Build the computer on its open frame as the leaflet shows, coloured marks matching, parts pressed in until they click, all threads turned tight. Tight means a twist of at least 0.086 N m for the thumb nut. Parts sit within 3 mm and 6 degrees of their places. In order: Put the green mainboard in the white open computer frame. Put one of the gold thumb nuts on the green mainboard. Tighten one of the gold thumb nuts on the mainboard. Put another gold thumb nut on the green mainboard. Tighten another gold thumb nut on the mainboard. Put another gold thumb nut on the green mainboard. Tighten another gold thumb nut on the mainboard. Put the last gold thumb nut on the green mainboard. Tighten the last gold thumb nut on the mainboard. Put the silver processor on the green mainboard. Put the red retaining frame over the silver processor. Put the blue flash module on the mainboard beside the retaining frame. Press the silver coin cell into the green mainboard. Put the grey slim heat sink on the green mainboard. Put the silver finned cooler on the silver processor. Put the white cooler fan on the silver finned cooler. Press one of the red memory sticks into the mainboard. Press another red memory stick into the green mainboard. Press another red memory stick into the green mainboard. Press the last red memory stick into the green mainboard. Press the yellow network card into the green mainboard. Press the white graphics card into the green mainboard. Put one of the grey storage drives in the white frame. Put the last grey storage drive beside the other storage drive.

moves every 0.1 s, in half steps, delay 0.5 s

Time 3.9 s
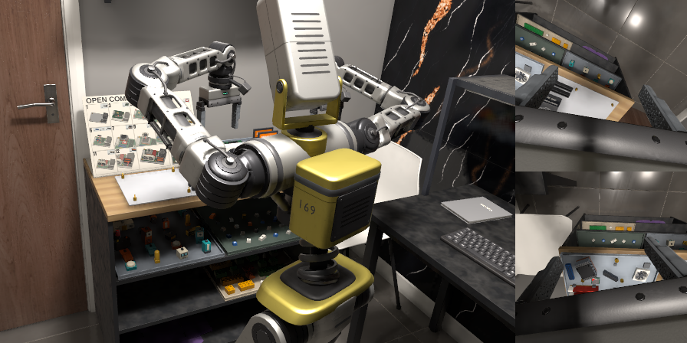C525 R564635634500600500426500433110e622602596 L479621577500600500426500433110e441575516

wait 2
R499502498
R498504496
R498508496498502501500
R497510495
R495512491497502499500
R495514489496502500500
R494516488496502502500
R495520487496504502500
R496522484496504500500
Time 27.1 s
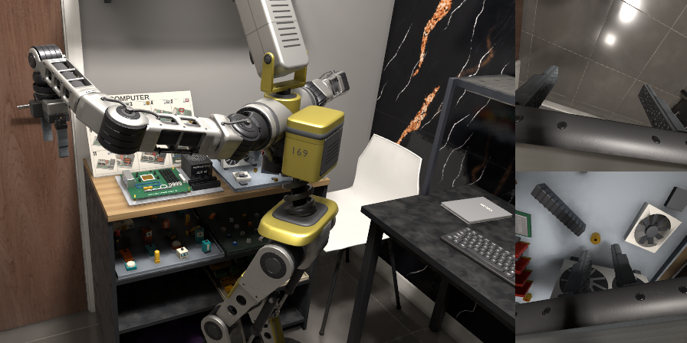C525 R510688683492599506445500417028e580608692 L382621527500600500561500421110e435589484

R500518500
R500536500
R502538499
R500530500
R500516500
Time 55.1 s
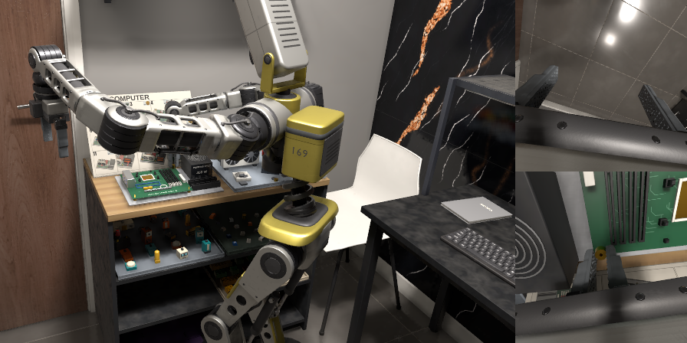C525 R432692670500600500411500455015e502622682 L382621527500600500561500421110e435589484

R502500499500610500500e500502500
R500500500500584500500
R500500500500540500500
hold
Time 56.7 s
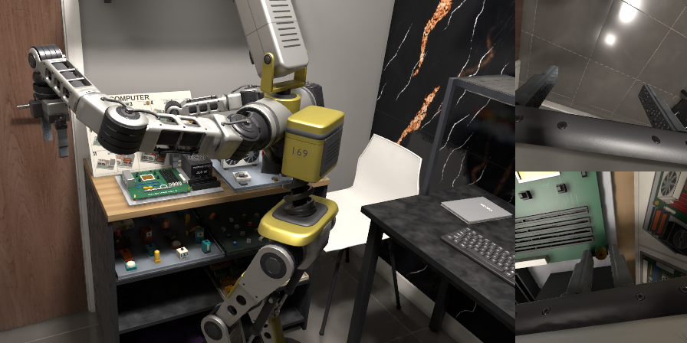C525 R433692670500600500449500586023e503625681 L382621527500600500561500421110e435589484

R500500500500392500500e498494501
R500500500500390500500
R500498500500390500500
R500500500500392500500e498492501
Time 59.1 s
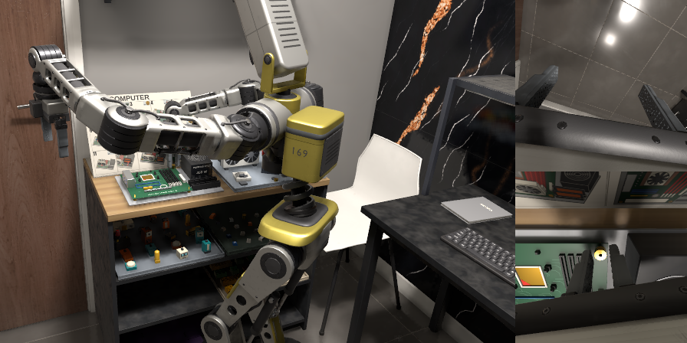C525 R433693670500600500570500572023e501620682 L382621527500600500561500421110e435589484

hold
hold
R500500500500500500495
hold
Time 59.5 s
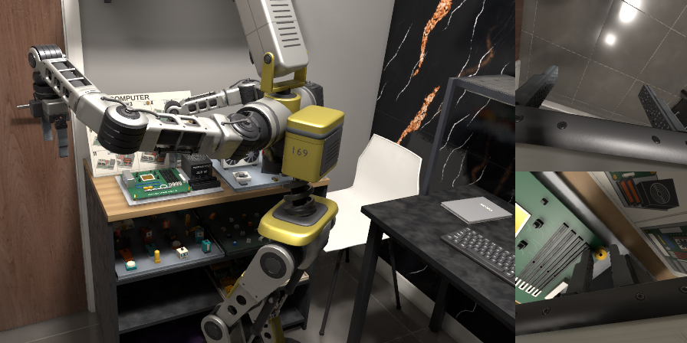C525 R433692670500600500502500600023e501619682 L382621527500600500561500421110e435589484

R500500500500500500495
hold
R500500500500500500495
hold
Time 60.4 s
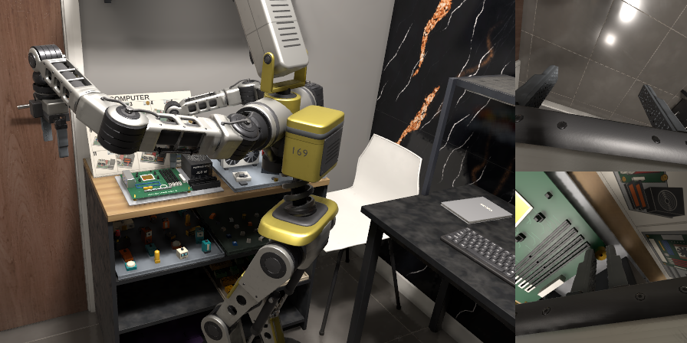C525 R433693670500600500497500600015e501619682 L382621527500600500561500421110e435589484

R501500502500608500500e503500501
R501500502500608500500
R501500502500608500500
R501500502500610500500e501500502
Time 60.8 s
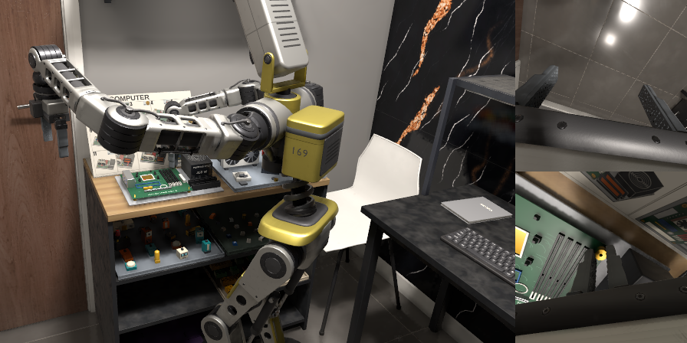C525 R433693670500600500541500591015e501619682 L382621527500600500561500421110e435589484

R501500502502610499500
R501500502502608499500
R501500502500608500500
R503500501500610500500e503500501
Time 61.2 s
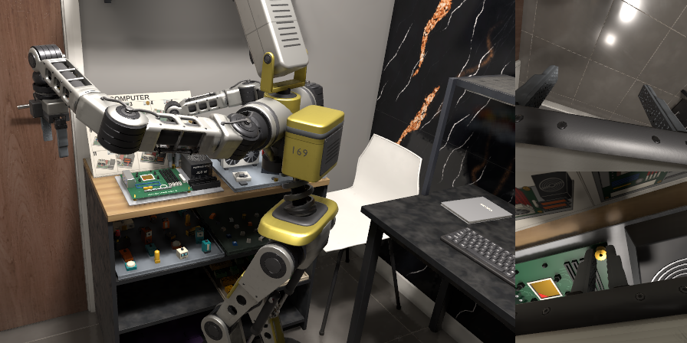C525 R432693669500600500595500532015e501620682 L382621527500600500561500421110e435589484

R503500501500610500500
R503500501499608498500
R503500501499608498500e500500500
R503500501499608498500
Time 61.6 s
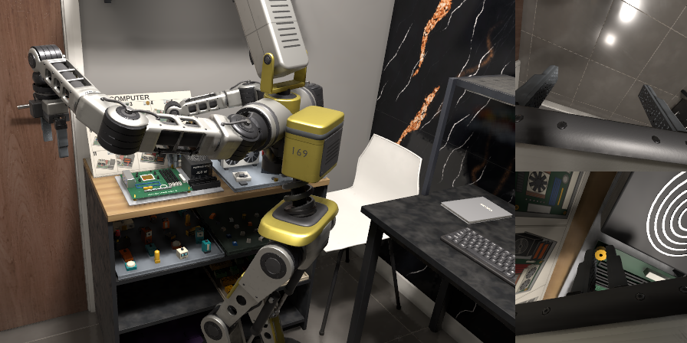C525 R432693669500600500588500452015e502621682 L382621527500600500561500421110e435589484

R503500501500608500505
R503500501500608500500
R503500501499608498500e500498500
R503500501499610498500
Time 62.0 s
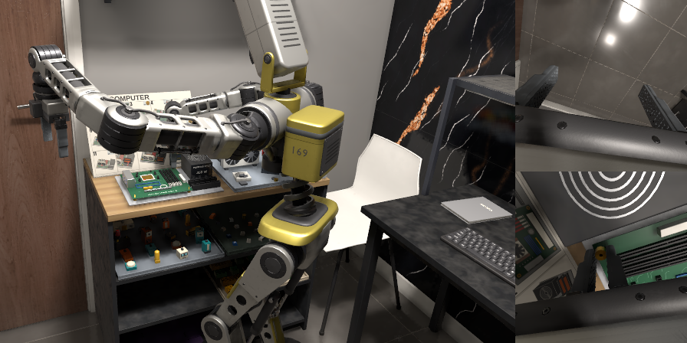C525 R432693670499600500533500406015e502622682 L382621527500600500561500421110e435589484

R503500501500610500500
R502500499500608500500
R502500499499608498500
R502500499499608498500e499502498
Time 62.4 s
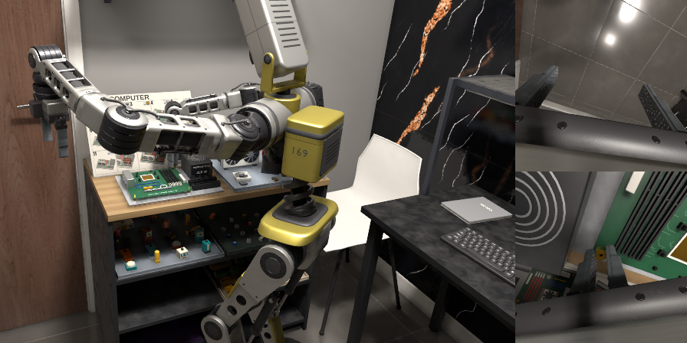C525 R432693670499600500453500411015e502623682 L382621527500600500561500421110e435589484

R502500499500608500500
R502500499500608500500
R502500499500610500500
R502500499500602500500e500502500
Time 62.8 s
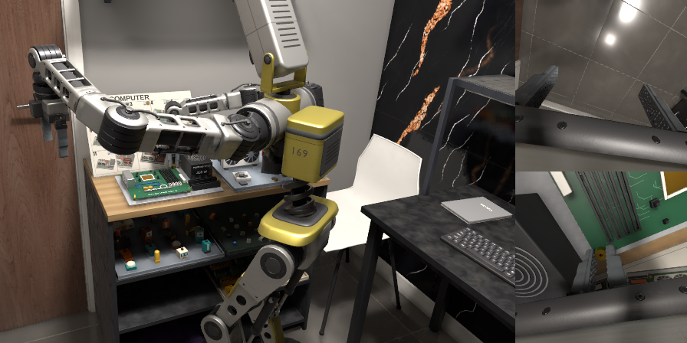C525 R432693670500600500401500485015e502623682 L382621527500600500561500421110e435589484

R500500500500562500500
R500500500500522500500
hold
hold
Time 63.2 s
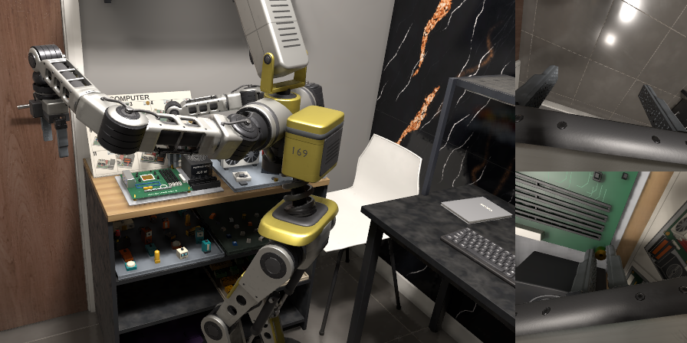C525 R433693670500600500422500562015e503625681 L382621527500600500561500421110e435589484

R500500500500498500510
R500500500500498500508
R500500500500492500500
R500500500500454500500
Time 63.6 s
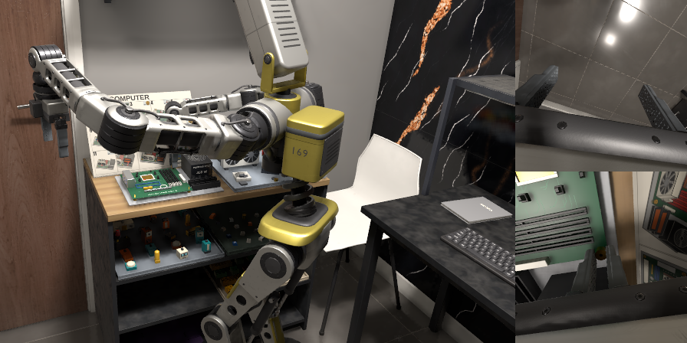C525 R433693670500600500452500587015e503625681 L382621527500600500561500421110e435589484

R500500500500414500500
R500500500500396500500
R500500500500392500500e499486503
R500498500500392500500
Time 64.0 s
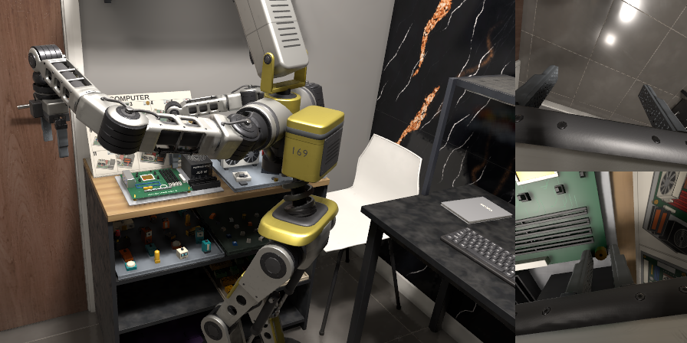C525 R433693670500600500450500587023e503625681 L382621527500600500561500421110e435589484

R500498500500392500500
R500500500500390500500
R500500500500390500500
R500500500500392500500e498492501
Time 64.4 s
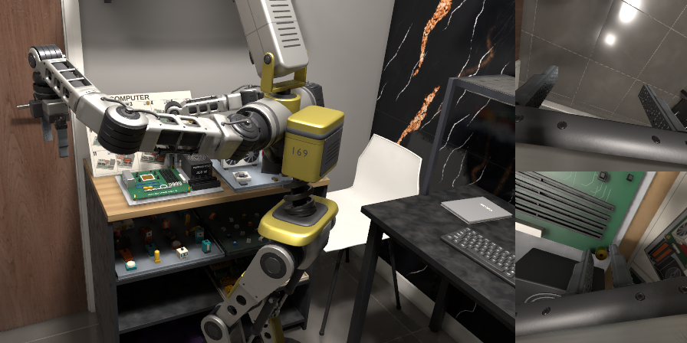C525 R433693670500600500413500549023e503625681 L382621527500600500561500421110e435589484

R500500500500392500500
R500500500500392500500
R500500500500392500500
R500500500502392499500e497492499
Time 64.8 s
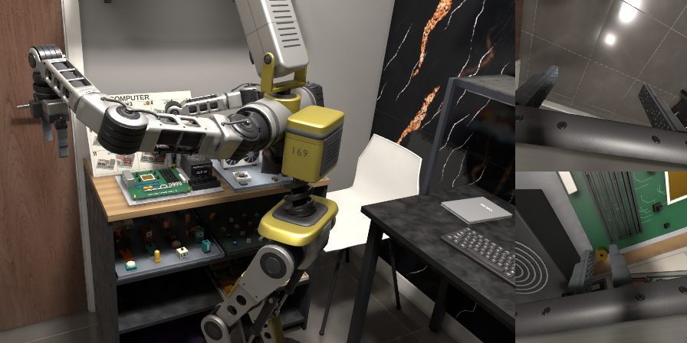C525 R433693670500600500409500459023e502623682 L382621527500600500561500421110e435589484

R500500500502392499500
R500500500500390500500
R500500500500390500500
R500500500500392500500e498492501
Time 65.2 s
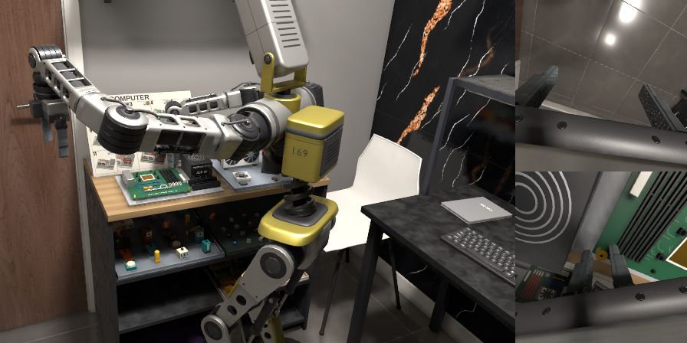C525 R433693670500600500468500405023e502622682 L382621527500600500561500421110e435589484

R500500500500392500500
R500500500500392500500
R500500500500392500500
R500500500500392500500e496492500
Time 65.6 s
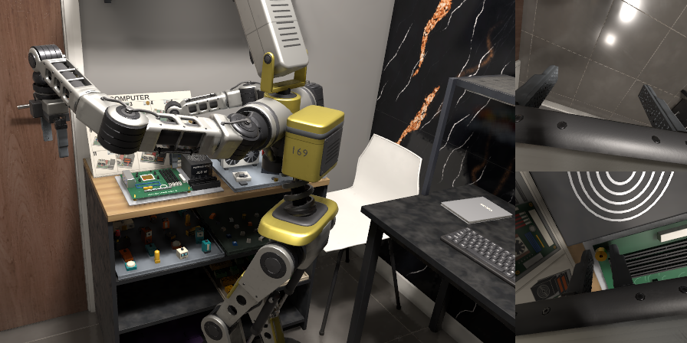C525 R433693670500600500549500413023e502621682 L382621527500600500561500421110e435589484

R500500500500392500500
R500500500500392500500
R500500500500392500500
R500500500500390500500
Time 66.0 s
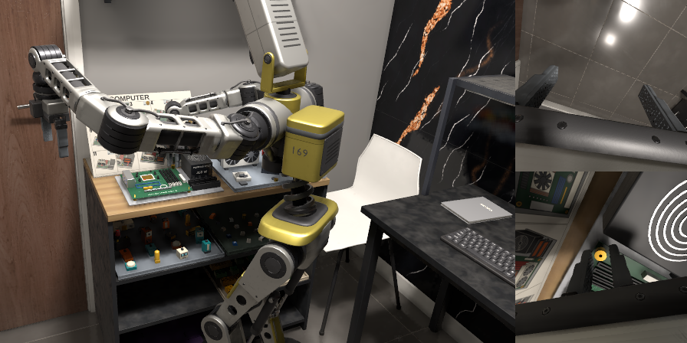C525 R433693670500600500594500466023e502621682 L382621527500600500561500421110e435589484

R500500500500390500500e500496500
R500500500500392500500
R498498501500400500500
R500500500500438500500
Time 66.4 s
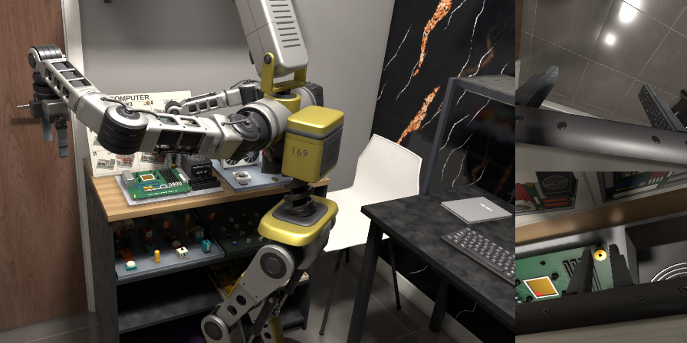C525 R433693670500600500583500555023e502620682 L382621527500600500561500421110e435589484

R500500500500478500500
R500500500
hold
R500500500500500500495
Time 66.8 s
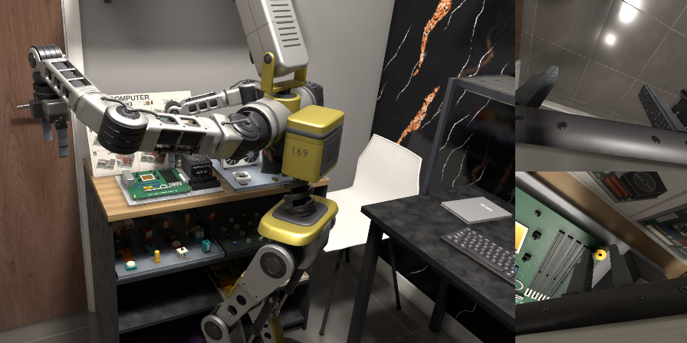C525 R433693670500600500516500599023e501619682 L382621527500600500561500421110e435589484

hold
R500500500500500500495
hold
R500500500500502500495
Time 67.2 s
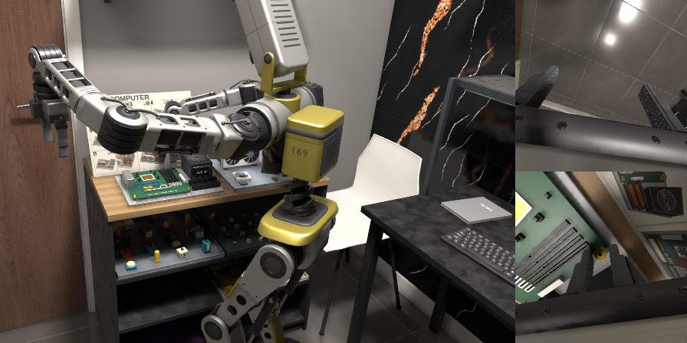C525 R433693670500600500498500600023e501620682 L382621527500600500561500421110e435589484

hold
R500500500500508500500
R500500500500544500500e498494501
R500500500500584500500
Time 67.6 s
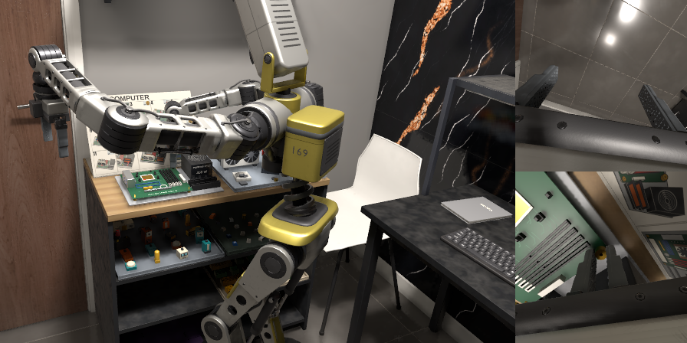C525 R433693670500600500497500600015e501620682 L382621527500600500561500421110e435589484

R500500500500602500500
R501500502500606500500
R501500502500606500500e500500500
R501500502500606500500
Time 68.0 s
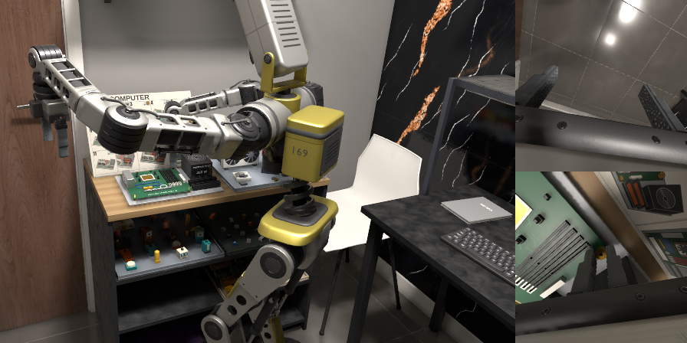C525 R433693670500600500505500600015e501620682 L382621527500600500561500421110e435589484

R501500502500606500500
R501500502502608499500e500500500
R501500502502608499500
R501500502500606500500
